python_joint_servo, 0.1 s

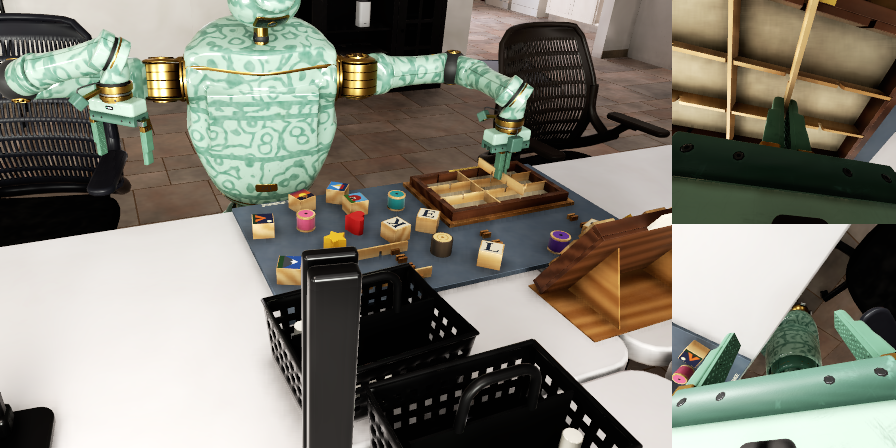R joints 122 74 -76 133 -120 135 -137, 397 -303 195, 1 -1 -100, -51 -86 0, 110. L joints 113 116 -93 110 124 -111 43, 310 596 68, 0 1 -100, -22 98 1, 3. Torso joints 145. Base. Camera 1599 -49 681, -86 15 -49, 15 99 3
right.servo_j([2.135, 1.289, -1.335, 2.325, -2.088, 2.355, -2.387])
right.gripper.move(0.110)
left.servo_j([1.972, 2.024, -1.621, 1.918, 2.169, -1.942, 0.748])
left.gripper.move(0.003)
torso.move(0.145)
base.move(0.000, 0.000, 0.000)

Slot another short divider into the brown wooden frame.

left.servo_j([1.972, 2.022, -1.622, 1.919, 2.168, -1.939, 0.751])
left.gripper.move(0.000)
